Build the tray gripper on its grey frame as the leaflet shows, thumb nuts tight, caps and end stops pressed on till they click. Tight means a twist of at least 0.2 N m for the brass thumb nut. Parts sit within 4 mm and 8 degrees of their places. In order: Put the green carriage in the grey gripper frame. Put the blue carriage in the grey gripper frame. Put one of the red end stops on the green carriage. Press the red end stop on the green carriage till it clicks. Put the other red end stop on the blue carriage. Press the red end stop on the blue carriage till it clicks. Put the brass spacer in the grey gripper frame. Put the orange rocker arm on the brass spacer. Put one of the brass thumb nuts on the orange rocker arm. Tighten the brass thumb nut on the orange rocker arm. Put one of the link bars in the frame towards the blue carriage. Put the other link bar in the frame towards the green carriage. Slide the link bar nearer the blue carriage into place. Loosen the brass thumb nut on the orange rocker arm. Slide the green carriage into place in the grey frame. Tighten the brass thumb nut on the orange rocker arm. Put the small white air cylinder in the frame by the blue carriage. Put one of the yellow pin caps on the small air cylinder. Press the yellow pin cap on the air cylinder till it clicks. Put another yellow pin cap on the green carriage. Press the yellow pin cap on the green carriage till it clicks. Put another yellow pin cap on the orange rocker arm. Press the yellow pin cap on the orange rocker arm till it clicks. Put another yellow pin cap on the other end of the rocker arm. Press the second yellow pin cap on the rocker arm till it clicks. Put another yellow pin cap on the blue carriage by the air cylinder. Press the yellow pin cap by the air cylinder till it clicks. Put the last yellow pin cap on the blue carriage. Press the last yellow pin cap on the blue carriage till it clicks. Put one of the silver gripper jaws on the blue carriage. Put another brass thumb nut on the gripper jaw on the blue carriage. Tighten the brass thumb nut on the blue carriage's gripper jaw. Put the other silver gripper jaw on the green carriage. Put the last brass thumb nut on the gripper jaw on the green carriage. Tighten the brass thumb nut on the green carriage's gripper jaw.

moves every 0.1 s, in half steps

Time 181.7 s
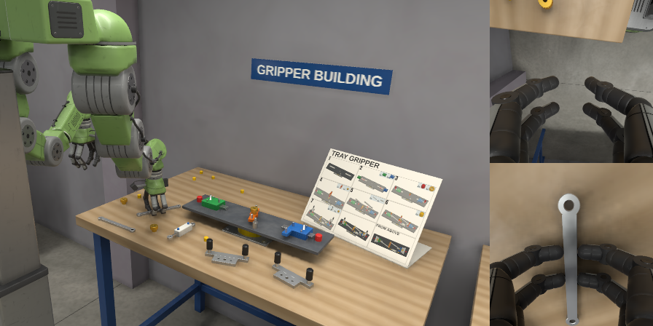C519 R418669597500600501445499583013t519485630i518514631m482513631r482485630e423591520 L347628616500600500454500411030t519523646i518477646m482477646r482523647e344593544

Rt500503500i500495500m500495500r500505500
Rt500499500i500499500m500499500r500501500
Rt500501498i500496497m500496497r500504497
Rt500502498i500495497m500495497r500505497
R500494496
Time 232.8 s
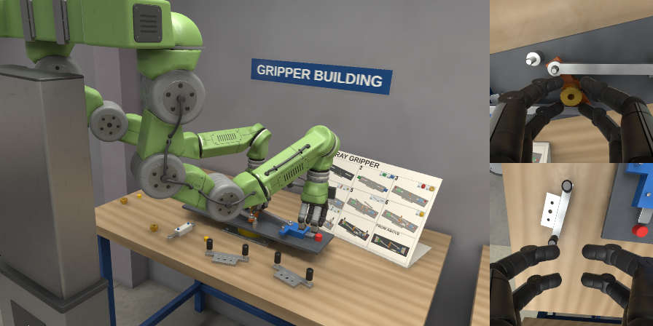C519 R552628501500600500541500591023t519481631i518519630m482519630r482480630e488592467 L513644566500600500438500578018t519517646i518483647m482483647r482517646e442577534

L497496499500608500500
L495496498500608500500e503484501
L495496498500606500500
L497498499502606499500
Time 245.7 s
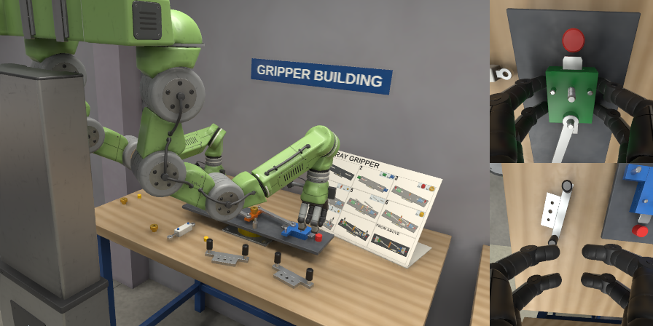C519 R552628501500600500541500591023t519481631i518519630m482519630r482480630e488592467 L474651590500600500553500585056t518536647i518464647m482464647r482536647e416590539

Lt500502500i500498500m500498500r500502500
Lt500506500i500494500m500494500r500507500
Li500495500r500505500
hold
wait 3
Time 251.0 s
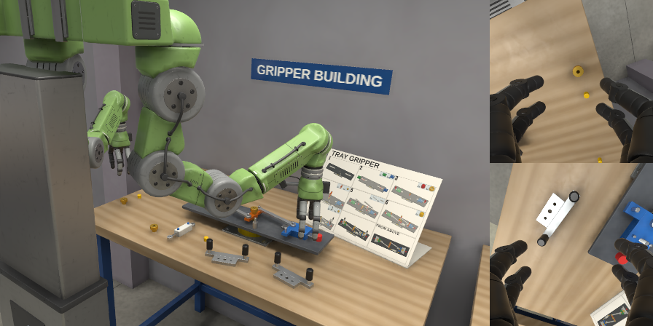C519 R548628507500600499500501600101t519441647i518558647m482560647r482440647e487591469 L383628607500600500443500582066t518541647i518459647m482459647r482541647e380590534

R476500532500432500500t500505500i500488500m500489500r500511500
R478498531500432500500t500505500i500488500m500490500r500510500
R479498533501434502500t500506500i500488500m500489500r500510500
R477498533503432501500t500507500i500488500m500489500r500511500
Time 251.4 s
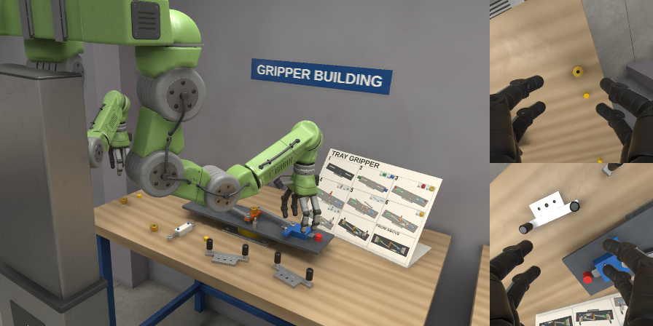C519 R544628514499600499451500587080t519448647i518543647m482547647r482452647e485589470 L383628607500600500443500582066t518541647i518459647m482459647r482541647e380590534

R477498533502432499500t500508500i500488500m500489500r500511500
R476500532500432500500t500509500i500488500m500489500r500511500
R478498531500432500500t500509500i500488500m500488500r500512500
R478500531503434501500t500509500i500488500m500488500r500512500
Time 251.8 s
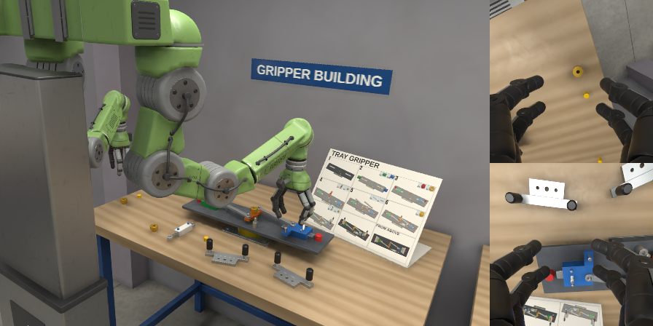C519 R539628522500600499414500552055t519459647i518529647m482533647r482466647e484587473 L383628608500600500443500582066t518541647i518459647m482459647r482541647e380590534

R479498533503434501500t500510500i500488500m500487500r500513500
R479498533502432499500t500512500i500495500m500488500r500513500
R479498533502432499500t500512500i500495500m500494500r500506500
R478500531500432500500t500513500m500495500r500506500
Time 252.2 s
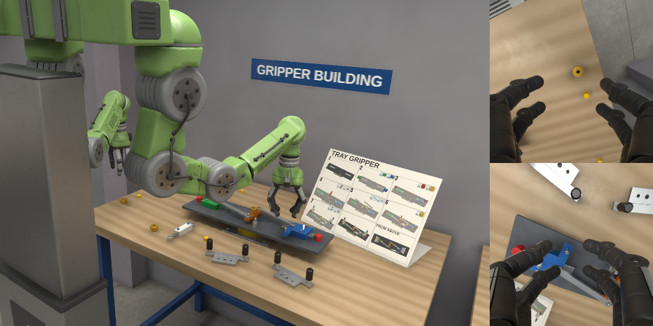C519 R535628529500600500400500503032t519473647i518521647m482522647r482478647e483584475 L383628607500600500443500582066t518541647i518459647m482459647r482541647e380590534

R476498532500432500500t500503499i500494499m500494498r500506498
R477498533502432499500t500505498i500490497m500489497r500511497
R478500531503434501500t500502500i500499500m500499500r500501500
R478498531503434501500t500506499i500497499m500497499r500503499
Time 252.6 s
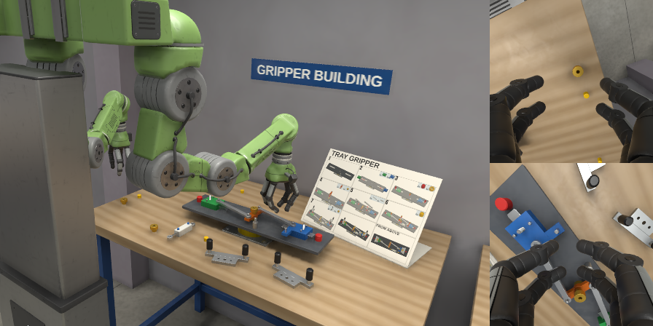C519 R530628537499600500411499454020t519479646i518515645m482515646r482485646e483582478 L383628608500600500443500582066t518541647i518459647m482459647r482541647e380590534

R479498533502432499500t500500501i500505501m500505501r500495501
R479498533500432500500t500501500i500504501
R478500531500432500500m500504501
R478498531502432499500t500501500
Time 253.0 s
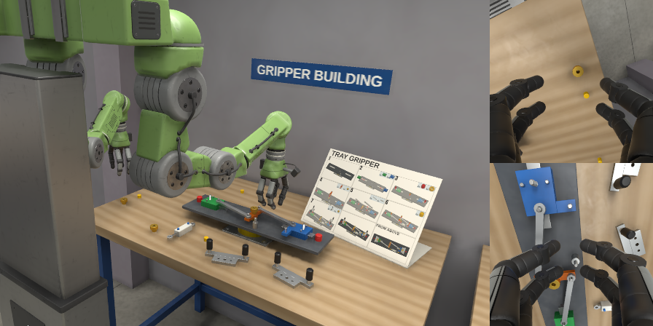C519 R526628544500600499445499416023t519480646i518518646m482519646r482481646e482579482 L383628608500600500443500582066t518541647i518459647m482459647r482541647e380590534

R478498531503434501500
R479498533503434501500
R479500533502432499500
R478502531502432499500
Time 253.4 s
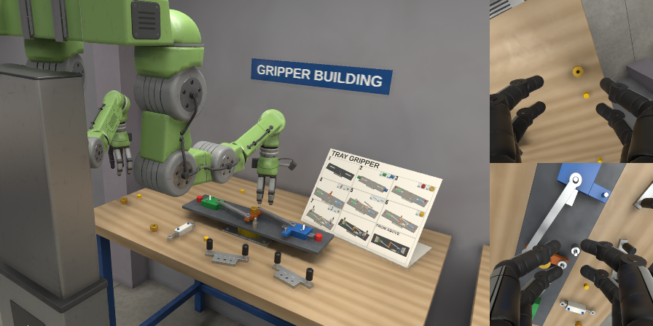C519 R521628552500600500493500400022t519481646i518519647m482519646r482481646e482577486 L383628608500600500443500582066t518541647i518459647m482459647r482541647e380590534

R478500531500432500500
R478500531501432502500
R479502533503434501500
R479504533502434499500
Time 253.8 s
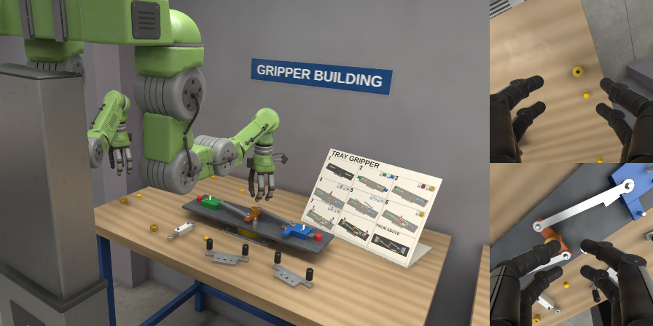C519 R516629559500600499543500410022t519481646i518519647m482519646r482481646e482574490 L383628608500600500443500582066t518541647i518459647m482459647r482541647e380590534

R480504530502432499500
R481508527503434501500
R482510525503440501500
R487514516502454499500
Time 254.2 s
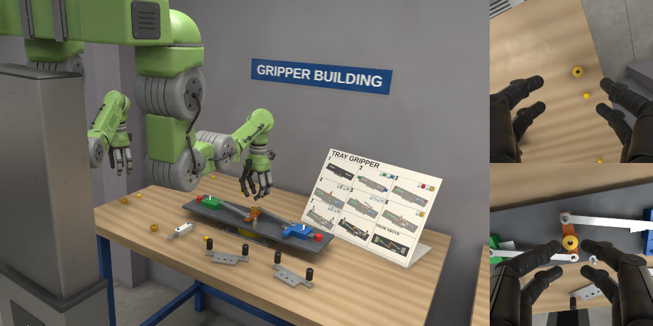C519 R512631566500600500579500439022t519481646i518519647m482519646r482481646e481572495 L383628608500600500443500582066t518541647i518459647m482459647r482541647e380590534

R495516504500472500500
R500510500500486500500 L501498497
R501502497
hold
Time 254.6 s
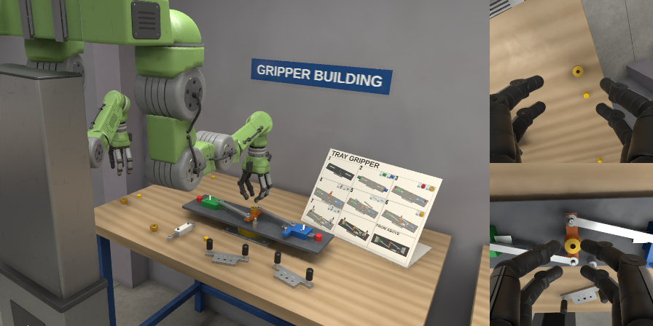C519 R512633566500600499585500447022t519481646i518519647m482519646r482481646e481572496 L383628608500600500443500582066t518541647i518459647m482459647r482541647e380590534

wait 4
R501500497
hold
hold
hold
R502516495
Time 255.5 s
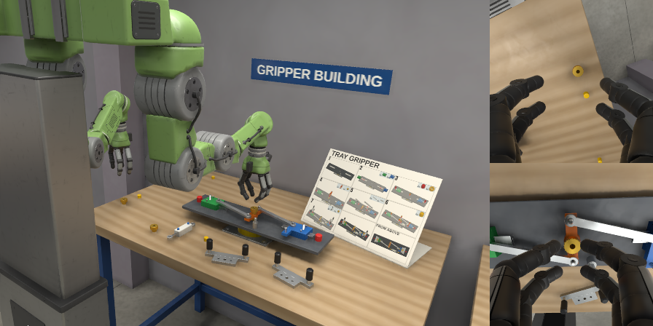C519 R512634566500600500584500446022t519481646i518519647m482519646r482481646e481573496 L383628608500600500443500582066t518541647i518459647m482459647r482541647e380590534

R502534495
R503542497503500501500
R501540497
R500532496
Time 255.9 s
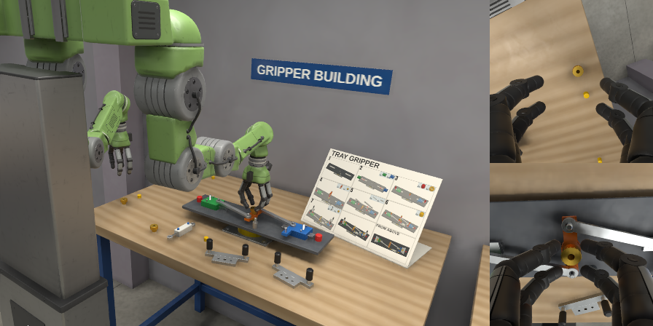C519 R513643566499600500585501447022t519481646i518519647m482519646r482481646e481576495 L383628608500600500443500582066t518541647i518459647m482459647r482541647e380590534

R501520497
R499508498
hold
hold
hold
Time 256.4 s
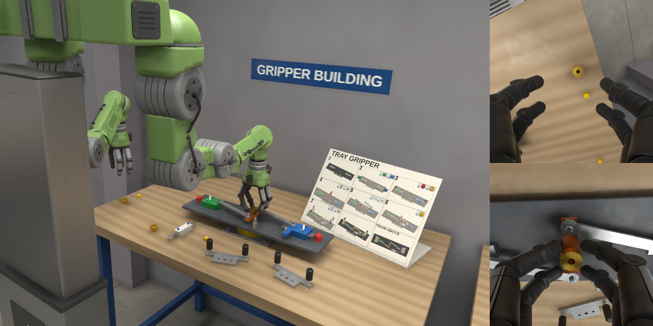C519 R513644566500600500584501446022t519481646i518519647m482519646r482481646e481578495 L383628608500600500443500582066t518541647i518459647m482459647r482541647e380590534

Rt500504500i500495500m500495500r500504500
R501498497
Rt500504500i500495500r500504500
R501498497t500504500i500495500m500495500r500504500
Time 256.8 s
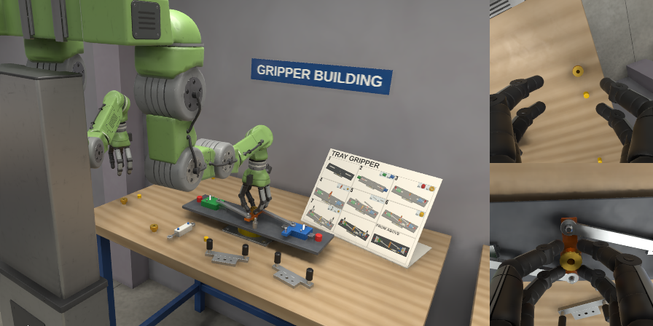C519 R513644566499600500584501446013t519485646i518514647m482514646r482484646e481578495 L383628608500600500443500582066t518541647i518459647m482459647r482541647e380590534

Rt500504500i500495500m500495500r500504500
Rt500504500i500495500m500495500r500504500
Rt500504500i500495500m500495500r500504500
Rt500504500i500495500m500495500r500504500
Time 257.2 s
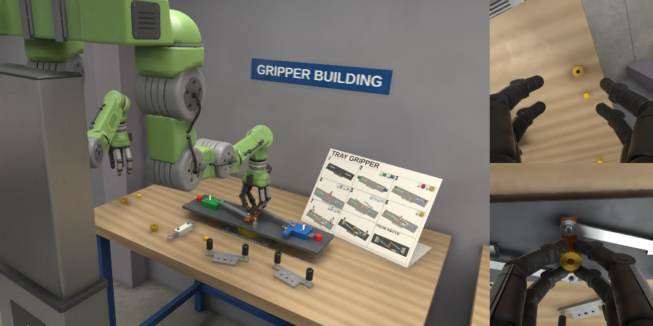C519 R513644566499600500584501446003t519490646i518508647m482509647r482489646e481578495 L383628608500600500443500582066t518541647i518459647m482459647r482541647e380590534

Rt500504500i500495500m500499500r500505500
Rt500504500m500501500r500499500
Ri500498499m500498499r500501499
Rt500505497i500491495m500489496r500509496
Rt500509495i500485492m500483493r500515494
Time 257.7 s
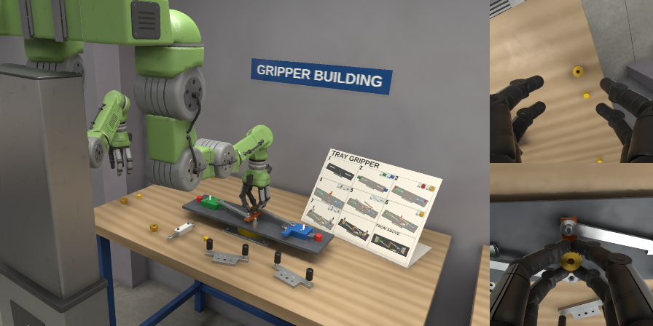C519 R513644566499600500584501446000t519493647i518506647m482508647r482490646e481578495 L383628608500600500443500582066t518541647i518459647m482459647r482541647e380590534

Ri500484493m500484493r500515494
R499498498500524500500i500485493
R499498498500566500500t500509496r500512495
R500498500500594500500t499508496i500486492m500487493r500512494
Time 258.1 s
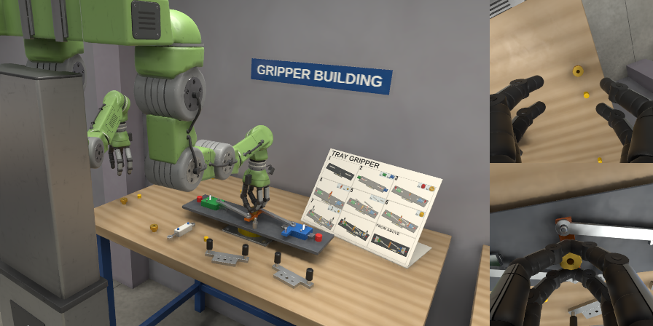C519 R513645566499600500571501429000t519495645i518502645m482503645r482496645e481579495 L383628608500600500443500582066t518541647i518459647m482459647r482541647e380590534

R500498500499604498500t499510496i500484492m500485492r500514493
R502498499499608498500t499511495i500483491m500483491r500515492
R502498499500608500500
R502498499500606500500i500482490
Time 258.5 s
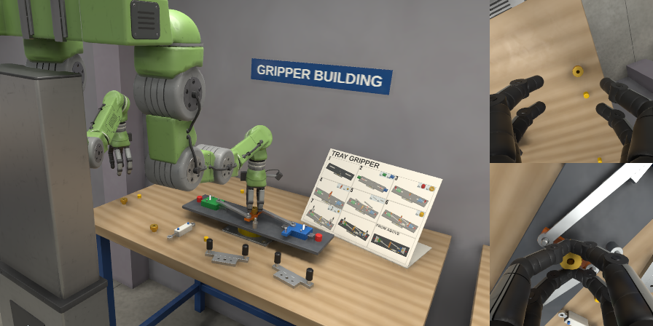C519 R513645566500600500499500400000t519495646i518502646m482504646r482497645e481582495 L383628608500600500443500582066t518541647i518459647m482459647r482541647e380590534

R502498499500606500500t499512494m500482490
R502498499500606500500r500515492
R502498499500606500500
R502498499500606500500
